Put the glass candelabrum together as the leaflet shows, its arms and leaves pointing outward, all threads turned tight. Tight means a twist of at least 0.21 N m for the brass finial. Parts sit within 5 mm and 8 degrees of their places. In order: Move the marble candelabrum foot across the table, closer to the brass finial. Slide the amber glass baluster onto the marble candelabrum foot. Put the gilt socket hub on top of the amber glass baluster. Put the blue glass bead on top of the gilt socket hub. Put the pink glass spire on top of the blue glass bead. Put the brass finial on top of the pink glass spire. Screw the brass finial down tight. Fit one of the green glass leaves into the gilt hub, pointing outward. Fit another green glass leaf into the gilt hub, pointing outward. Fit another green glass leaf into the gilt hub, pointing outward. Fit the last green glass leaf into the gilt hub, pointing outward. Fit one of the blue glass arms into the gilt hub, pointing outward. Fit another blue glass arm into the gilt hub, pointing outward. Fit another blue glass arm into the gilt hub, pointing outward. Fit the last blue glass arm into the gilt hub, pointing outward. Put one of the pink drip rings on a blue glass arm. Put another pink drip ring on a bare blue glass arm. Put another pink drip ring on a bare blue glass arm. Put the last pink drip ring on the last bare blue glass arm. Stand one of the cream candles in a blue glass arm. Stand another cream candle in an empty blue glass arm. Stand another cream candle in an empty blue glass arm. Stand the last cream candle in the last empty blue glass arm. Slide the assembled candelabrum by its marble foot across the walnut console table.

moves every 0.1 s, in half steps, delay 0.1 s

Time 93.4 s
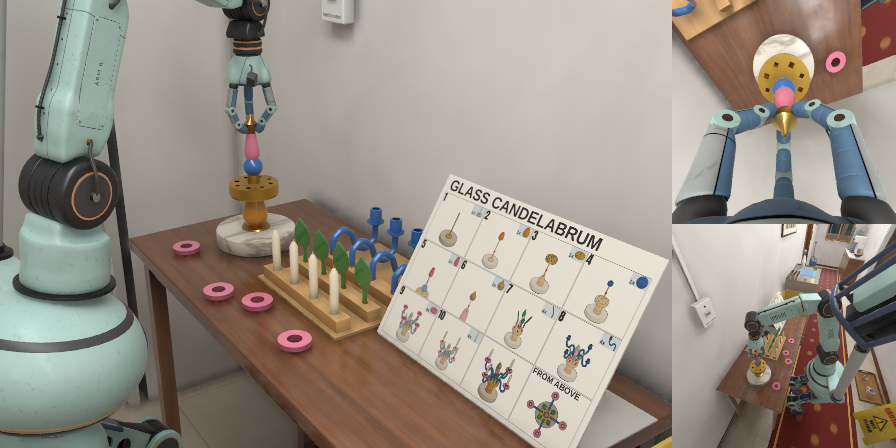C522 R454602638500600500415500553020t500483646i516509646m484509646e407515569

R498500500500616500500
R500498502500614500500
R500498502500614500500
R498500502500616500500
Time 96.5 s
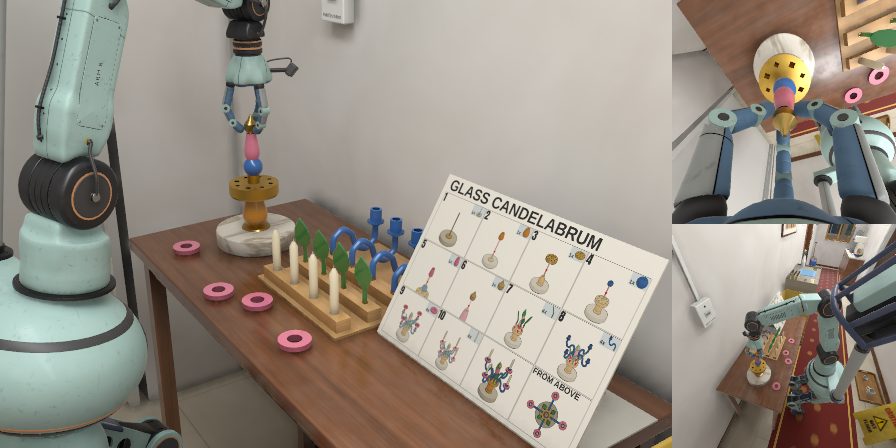C522 R453602638499600501466500406031t500477646i520512646m479511647e407515569

hold
hold
hold
R500500498500482500500
R500500498500450500500
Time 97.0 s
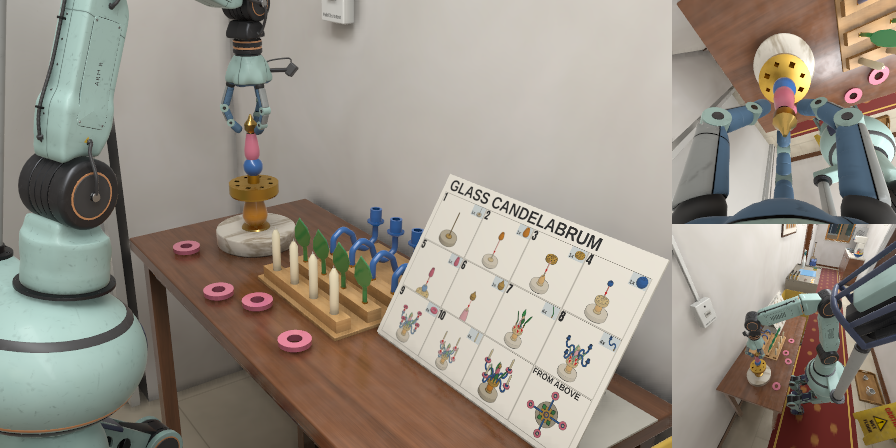C522 R453602638499600500471500404036t500474646i522513646m477513647e407515569

R500500500500420500500
R500500502500398500500
R500500500500388500500
R500500500500386500500
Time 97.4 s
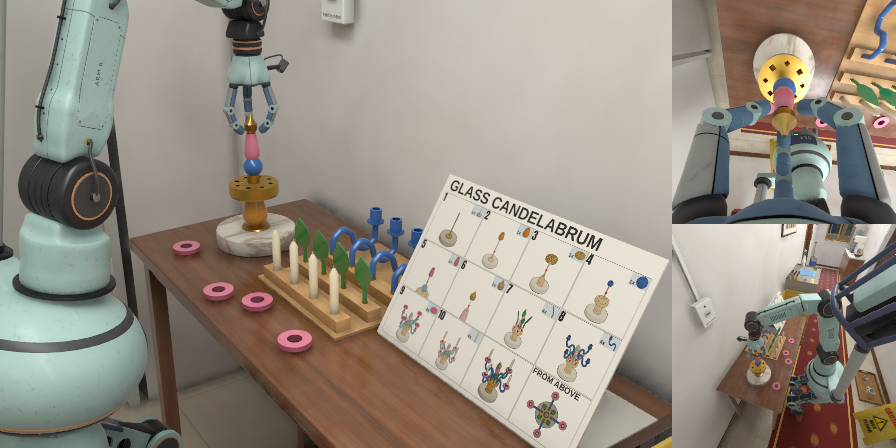C522 R453602638500600500530500405036t500474646i522513646m477512647e407515569

R500500500500384500500
R500500500500386500500
R500500500500386502500
R500500500500384502500
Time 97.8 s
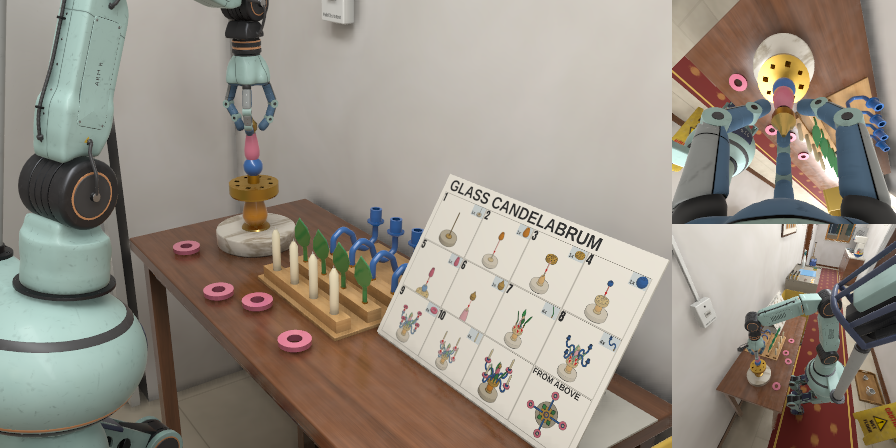C522 R453602638500600500592499461036t500474646i522513646m477512647e407515569

R500502500500386500500
R500500500500384500500
R500500500500384502500
R502500500500386502500
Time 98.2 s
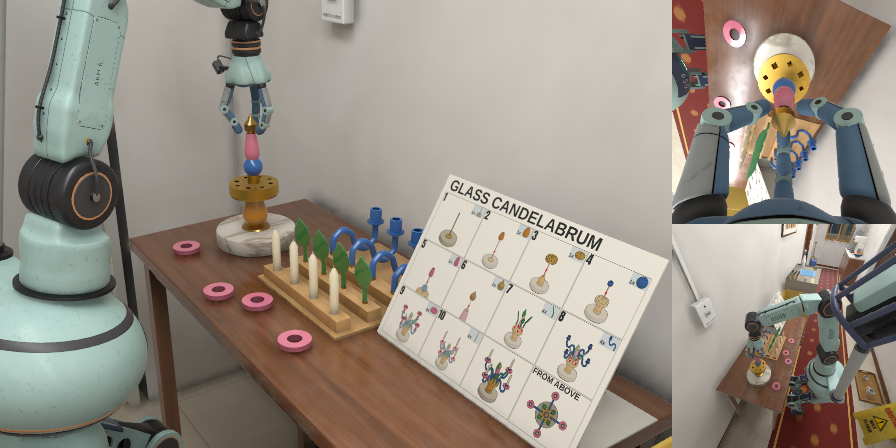C522 R453602638500600500584500554036t500474646i522513646m477512647e407515569

R502500500500386500500
R500500500500384500500
R498500500500384500500
R500500500500384502500
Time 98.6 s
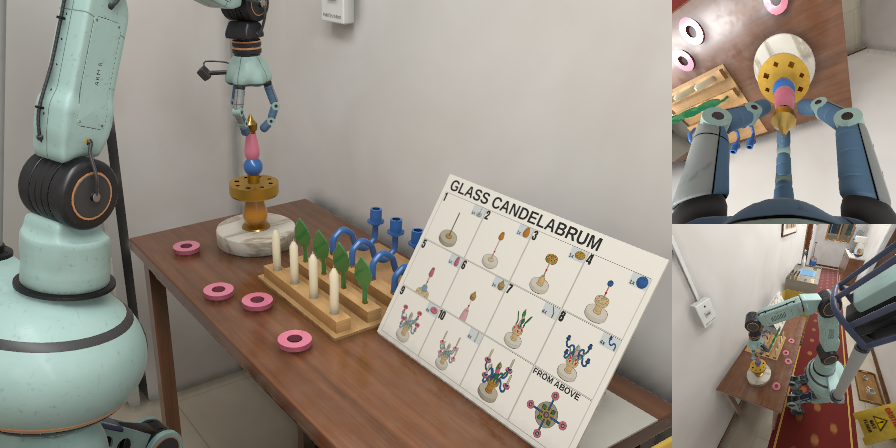C522 R453602638501600500513500599036t500474646i522513646m477512647e407515569

R500500500500386502500
R500500500500384500500
R500500500500386500500
R500500500500384500500
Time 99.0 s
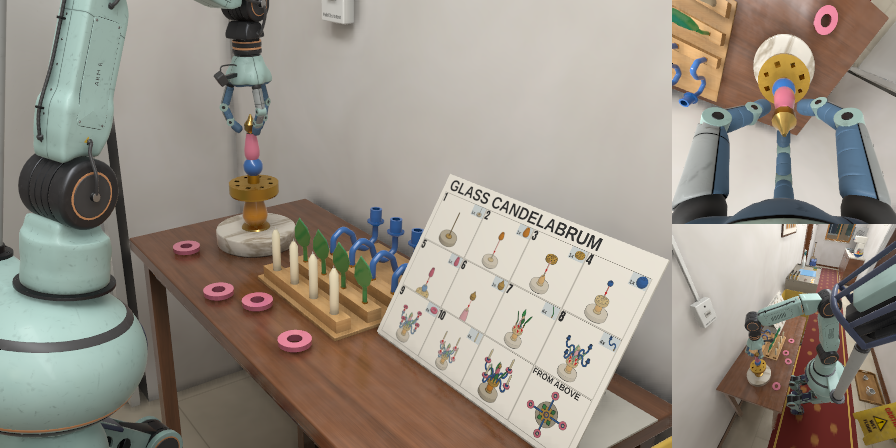C522 R453602638500600500433500574036t500474646i522513646m477512647e407515569

R500500500500384500500
R500500500500384502500
R500500500500384502500
R500500500500386500500
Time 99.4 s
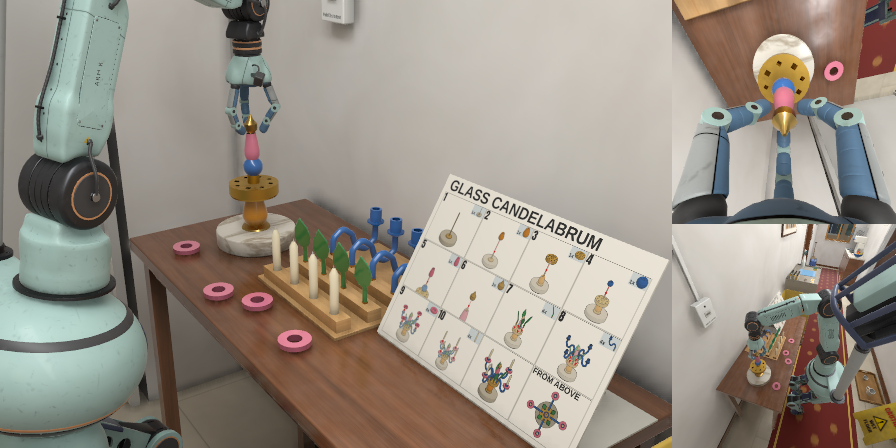C522 R453602638499600500400499497036t500474646i522513646m477512647e407515569

R500500500500394500500t500505500i497498500m504498500
R500500500500408500500
R500500500500436500500m504498500
R500500500500470500500t500505500i497498500m504498500
